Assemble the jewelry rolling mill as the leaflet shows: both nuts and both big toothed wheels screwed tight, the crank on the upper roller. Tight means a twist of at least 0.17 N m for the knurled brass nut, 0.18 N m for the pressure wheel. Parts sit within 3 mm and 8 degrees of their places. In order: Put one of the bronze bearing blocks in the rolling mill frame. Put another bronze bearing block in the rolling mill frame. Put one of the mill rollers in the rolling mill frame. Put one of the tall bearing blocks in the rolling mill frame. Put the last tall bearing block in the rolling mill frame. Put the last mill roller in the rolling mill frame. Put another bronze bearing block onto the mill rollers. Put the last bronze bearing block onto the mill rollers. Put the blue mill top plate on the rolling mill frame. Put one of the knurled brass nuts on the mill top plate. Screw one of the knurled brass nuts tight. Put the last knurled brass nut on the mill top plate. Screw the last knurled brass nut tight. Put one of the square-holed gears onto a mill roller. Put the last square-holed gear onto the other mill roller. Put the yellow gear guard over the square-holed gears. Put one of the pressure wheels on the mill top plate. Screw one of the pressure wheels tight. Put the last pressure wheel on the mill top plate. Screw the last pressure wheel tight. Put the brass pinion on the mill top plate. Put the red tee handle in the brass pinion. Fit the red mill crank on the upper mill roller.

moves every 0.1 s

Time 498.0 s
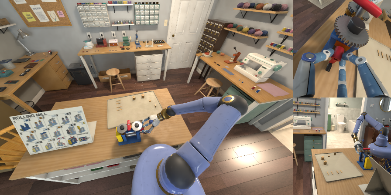C545 R494671336420557480478504598013t500469646i504504646m494504646e592579314

R499500500
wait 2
Rt500502499i491493492m511493492
Rt500488500i508503501m494503501
Rt500485499
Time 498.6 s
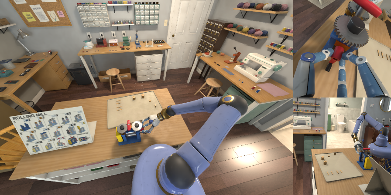C545 R494671336420557480478504598016t500465646i506503645m494503646e592580314

Rt500486499
Rt500498500i503502501m496502501
Rt500505501m499501500
Rt500507501
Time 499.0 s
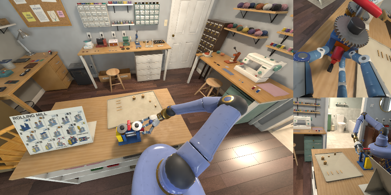C545 R494671336420557480478504597032t500455645i512507646m488507647e592580314

hold
hold
hold
R500499501
R500498502
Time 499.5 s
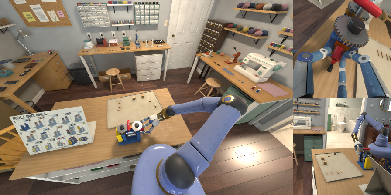C545 R494671336420557480478504598028t500460646i511507646m488507647e592580314

R504496502
R509493502
R516486504500500497500
R520480505501500494500
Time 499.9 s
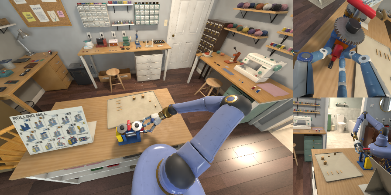C545 R498668338421558480478504598028t500460646i511507646m488507647e592575311

R519475504502499489500
R517473504503499486500
R515473504503500484500
R514473504504500484500
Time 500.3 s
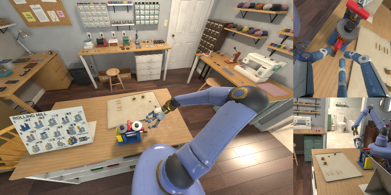C545 R506658340432571482479504598028t500460646i511507646m488507647e581555301

R512476503503500487500
R510482502502500490500
R505490502501500494500
hold
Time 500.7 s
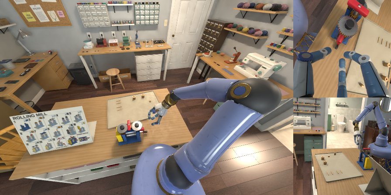C545 R511649341446583486480504598028t500460646i511507646m488507647e569544293

hold
hold
Rt500510500i513507500m487507500
Rt500504500i519511500m481511500
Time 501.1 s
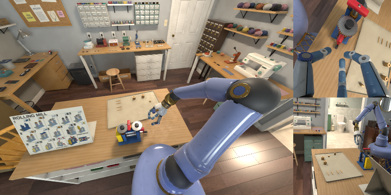C545 R511649341447584486480504598030t500462646i513508647m487508647e569544293

Rt500497500i522513500m478513500
Ri516509500m484509500
hold
hold
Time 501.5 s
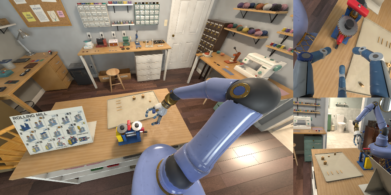C545 R511649341447584486480504598062t500460646i533519647m467519647e569544293

hold
hold
hold
hold
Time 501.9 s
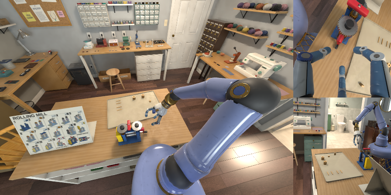C545 R511649341447584486480504598066t500459646i536521647m464521647e569544293

hold
hold
hold
hold
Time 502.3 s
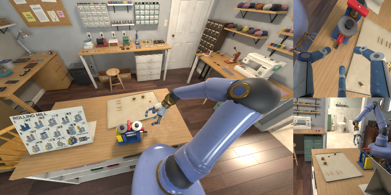C545 R511649341447584486480504598066t500459646i536521647m464521647e569544293

done
